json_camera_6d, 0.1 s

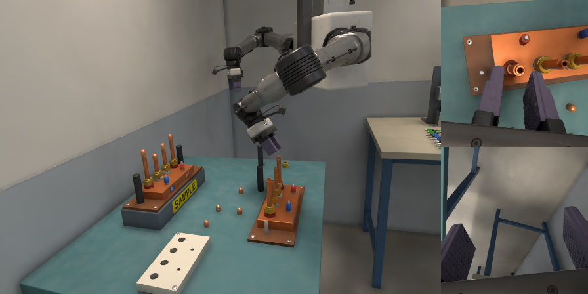R 76 -312 1617, 8 95 30, -19 -28 94, 94. L 184 6 1053, 54 84 -8, -57 29 -77, 24. Base. Camera 519, -8 -95 -30
{"right": {"position": [0.076, -0.312, 1.617], "rotation": [-0.979, 0.130, -0.155, -0.187, -0.282, 0.941], "gripper": 0.094}, "left": {"position": [0.184, 0.006, 1.053], "rotation": [0.623, -0.460, -0.633, -0.571, 0.286, -0.770], "gripper": 0.024}, "base": [0.000, 0.000, 0.000]}

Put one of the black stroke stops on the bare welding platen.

{"right": {"position": [0.076, -0.312, 1.618], "rotation": [-0.979, 0.130, -0.155, -0.187, -0.282, 0.941], "gripper": 0.094}, "left": {"position": [0.161, 0.010, 1.088], "rotation": [0.810, -0.329, -0.487, -0.395, 0.309, -0.865], "gripper": 0.024}, "base": [0.000, 0.000, 0.000]}
